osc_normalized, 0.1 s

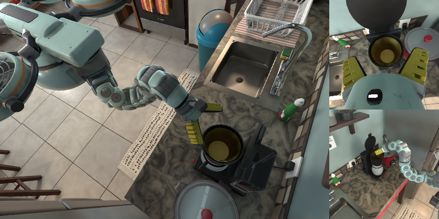R 759 -17 1248, 79 -3 -61, -4 -100 0, 87. Camera 801 -221 1746, -35 34 -87, 85 51 -14

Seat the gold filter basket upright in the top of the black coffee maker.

done
